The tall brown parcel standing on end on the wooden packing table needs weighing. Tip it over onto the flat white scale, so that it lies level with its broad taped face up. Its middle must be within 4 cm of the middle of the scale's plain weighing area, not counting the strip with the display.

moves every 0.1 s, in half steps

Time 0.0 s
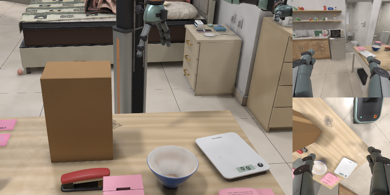C528 R505599517500600500563500578126t500425646i512574647m488574647e436511543 L667597622503507400400508497126t500575645i512426647m488426647e595583717

R496498504 L498498502
Rt500498499i500503499m500503499
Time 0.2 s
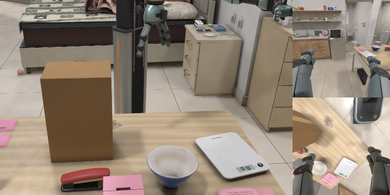C528 R505599517500600500563500578126t500425646i512574647m488574647e436512544 L667597622503507400400507497126t500575645i512426647m488426647e595583717

R498496502t500490494i500510495m500510495
R498496502t500481487i500520488m500520488
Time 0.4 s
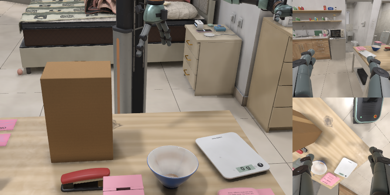C528 R506599517500600500563500578126t500419642i512580644m488580644e436511543 L667597622503507400400508497126t500575645i512426647m488426647e595583717

Rt500477483i500524485m500524485
Rt500482485i500519486m500519486
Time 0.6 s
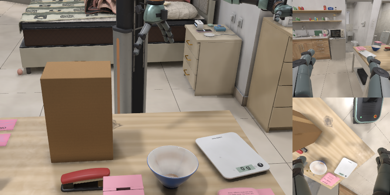C528 R506599517500600500563500578126t500404631i512596634m488596634e437510543 L667597622503507400400507497126t500575645i512426647m488426647e595583717

Rt500490491
hold
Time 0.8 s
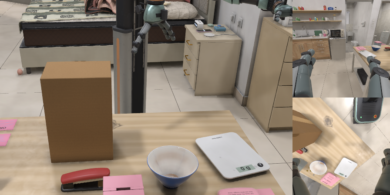C528 R506599517500600500563500578126t500398626i512600630m488600630e437510543 L667597622503507400400507497126t500575645i512426647m488426647e595583717

hold
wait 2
R494496496
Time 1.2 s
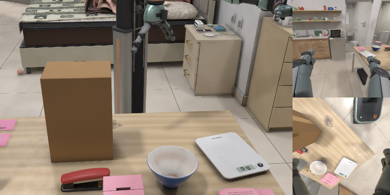C528 R505599517500600500563500578126t500398625i512600630m488600630e437510543 L667597622503507400400507497126t500575645i512426647m488426647e595583717

R491494486498496500500
R487494477498494500500
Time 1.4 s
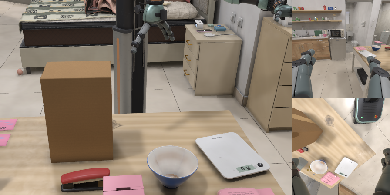C528 R505599515500600500561500579126t500398625i512600630m488600630e436511544 L667597622503507400400507497126t500575645i512426647m488426647e595583717

R483492467498494500500
R478490457498492500500
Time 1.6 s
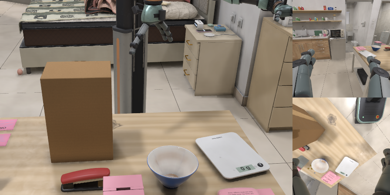C528 R503598510500600499559501581126t500398625i512600630m488600630e436512544 L667597622503507400400508497126t500575645i512426647m488426647e595583717

R472488449498490500500
R466486445500488500500
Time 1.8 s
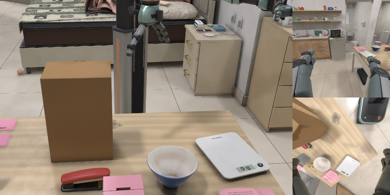C528 R500597504500600499556501583126t500398625i512600630m488600630e435514544 L667597622503507400400507497126t500575645i512426647m488426647e595583717

R458484440500486500500
R452484440500486500500
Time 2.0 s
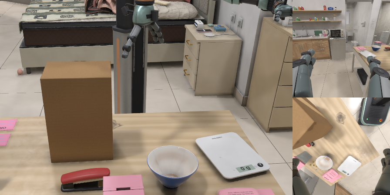C528 R496596497500600500551500586126t500398625i512600630m488600630e435514544 L667597622503507400400507497126t500575645i512426647m488426647e595583717

R448486440500484498500
R444486442500482498500e496518504
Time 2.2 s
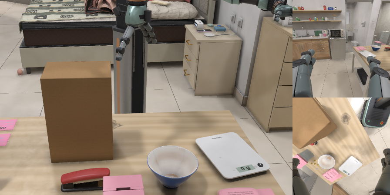C528 R490595490501600500546499589126t500398625i512600630m488600630e434516544 L667597622503507400400508497126t500575645i512426647m488426647e595583717

R438486446502482496500e498520502
R434488449504482494500e496520504
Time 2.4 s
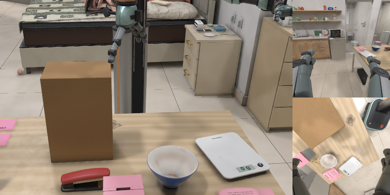C528 R484593484503600502540497592126t500398625i512600630m488600630e434518545 L667597622503507400400508497126t500575645i512426647m488426647e595582717

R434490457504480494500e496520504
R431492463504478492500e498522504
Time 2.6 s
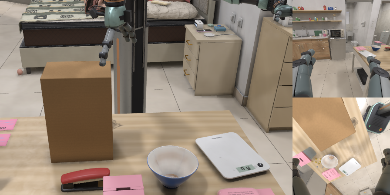C528 R477593479506600504532494594126t500398625i512600630m488600630e434520545 L667597622503507400400508497126t500575645i512426647m488426647e595583717

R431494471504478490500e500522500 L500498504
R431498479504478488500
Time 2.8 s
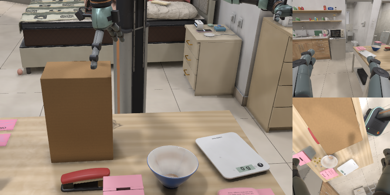C528 R471592476509599506526492596126t500398625i512600630m488600630e434523545 L667597622503507400400508497126t500575645i512426647m488426647e595583717

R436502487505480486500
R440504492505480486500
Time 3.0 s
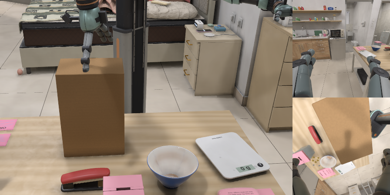C528 R463593474515598510517488598126t500398625i512600630m488600630e434524545 L667597622503507400400508497126t500575645i512426647m488426647e595583718

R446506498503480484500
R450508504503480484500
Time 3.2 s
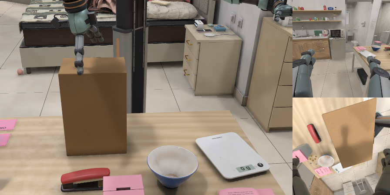C528 R459594474519597512510486598126t500398625i512600630m488600630e435527545 L667597622503507400400508497126t500575645i512426647m488426647e595583718

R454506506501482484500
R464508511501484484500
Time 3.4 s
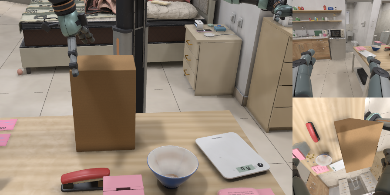C528 R453595474526596514501485599126t500398625i512600630m488600630e435529545 L667597622503507400400508497126t500575645i512426647m488426647e595583717

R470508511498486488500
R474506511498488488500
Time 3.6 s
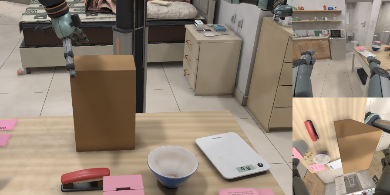C528 R450596475529594515495486599126t500398625i512600630m488600630e435530545 L667597622503507400400508497126t500575645i512426647m488426647e595583717

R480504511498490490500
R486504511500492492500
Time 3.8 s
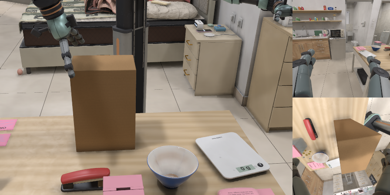C528 R448597476532593516492486599126t500398625i512600630m488600630e436530545 L667597622503507400400508497126t500575645i512426647m488426647e595583717

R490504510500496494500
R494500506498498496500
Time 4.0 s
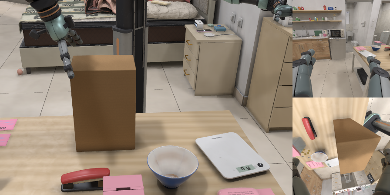C528 R447597476534593517490486599126t500398625i512600630m488600630e436531545 L667597622503507400400508497126t500575645i512426647m488426647e595583717

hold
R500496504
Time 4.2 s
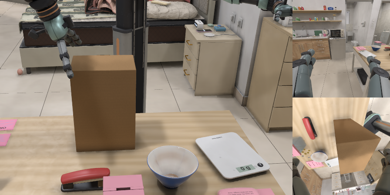C528 R447597476534593516489487599126t500398625i512600630m488600630e436531545 L667597622503507400400508497126t500575645i512426647m488426647e595583717

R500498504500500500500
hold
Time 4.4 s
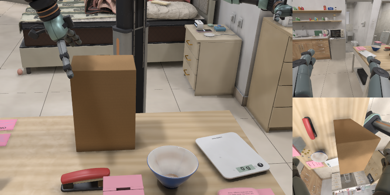C528 R447597476534592516489487599126t500398625i512600630m488600630e436531545 L667597622503507400400508497126t500575645i512426647m488426647e595583717

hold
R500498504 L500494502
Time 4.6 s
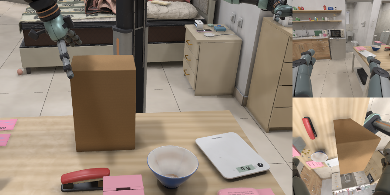C528 R447598476534592516489487599126t500398625i512600630m488600630e436531545 L667597622503507400400507497126t500575645i512426647m488426647e595583717

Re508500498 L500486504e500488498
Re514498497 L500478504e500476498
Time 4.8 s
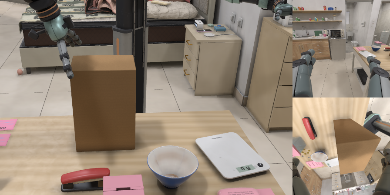C528 R447597476534592516489487599126t500398625i512600630m488600630e437531545 L667595622503507400400508497126t500575645i512426647m488426647e595582718

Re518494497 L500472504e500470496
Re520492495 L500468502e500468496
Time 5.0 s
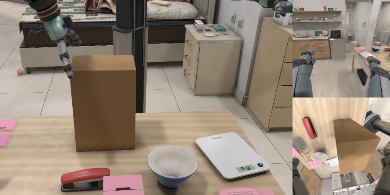C528 R447597476535592516489487598126t500398625i512600630m488600630e438530545 L667592622503507400400508497126t500575645i512426647m488426647e595578717

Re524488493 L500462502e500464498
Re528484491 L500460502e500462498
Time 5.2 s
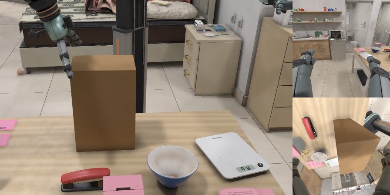C528 R447597476535592516489487598126t500398625i512600630m488600630e441529544 L667588622503507400400508497126t500575645i512426647m488426647e595575717

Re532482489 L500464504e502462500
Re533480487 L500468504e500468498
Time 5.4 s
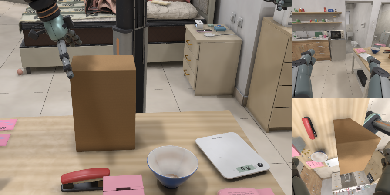C528 R447598477535592516489487598126t500398625i512600630m488600630e444527543 L667585622503507400400508497126t500575645i512426647m488426647e595570717

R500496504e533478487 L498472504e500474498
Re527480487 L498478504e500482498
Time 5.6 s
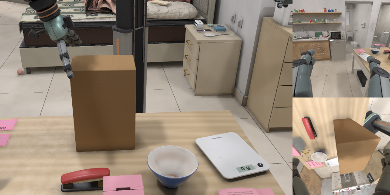C528 R447597477535592516489487598126t500398625i512600630m488600630e448525542 L667582622503507400400508497126t500575645i512426647m488426647e595567717

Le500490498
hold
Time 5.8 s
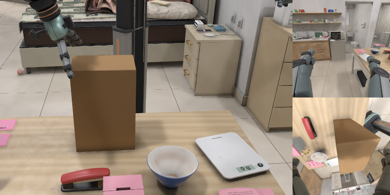C528 R447598477535592516489487599126t500398625i512600630m488600630e449523541 L667581622503507400400508497126t500575645i512426647m488426647e595566718

hold
Rt500501501i500499500m500499500 L500496502
R500494502498500500500t500505504i500494503m500494503e478506511
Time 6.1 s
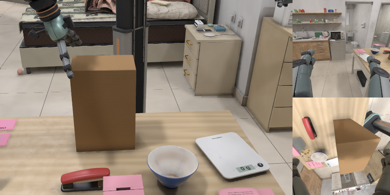C528 R447598477534592516489487599126t500398626i512599631m488599631e449523541 L667581622503507400400508497126t500575645i512426647m488426647e595566717

R510496510i500494503m500494503
R519500523502500500500t500505504i500496502m500496502
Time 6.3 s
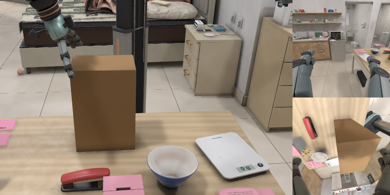C528 R447597477534593515489488599126t500402628i512594634m488594634e444525544 L667581622503507400400507497126t500575645i512426647m488426647e595566717

R529500533504500498500t500504504
R535500533502500496500
